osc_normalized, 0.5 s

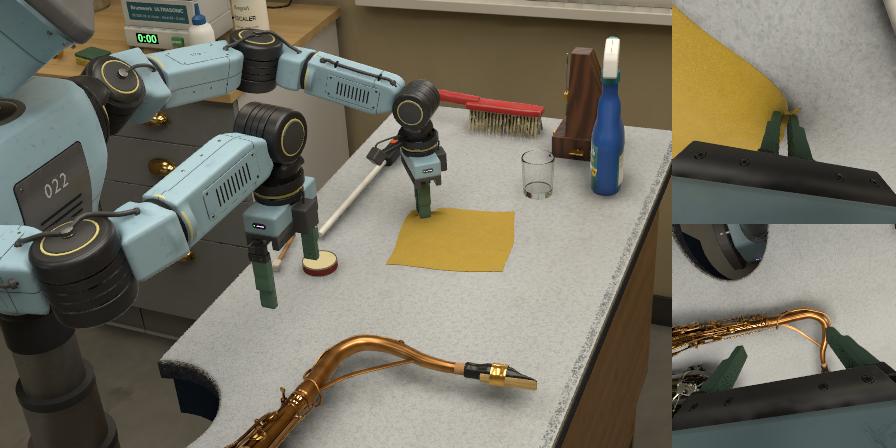R 416 66 214, 0 0 -100, 0 100 0, 110. L 385 596 13, 0 1 -100, -59 81 0, 11. Camera 1033 -916 962, -42 76 -51, 90 43 -10

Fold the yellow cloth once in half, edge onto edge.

[0.000, 0.000, 0.000, 0.000, 0.000, 0.000, -1.00, -0.002, -0.001, -0.001, 0.005, 0.000, 0.000, 0.93]
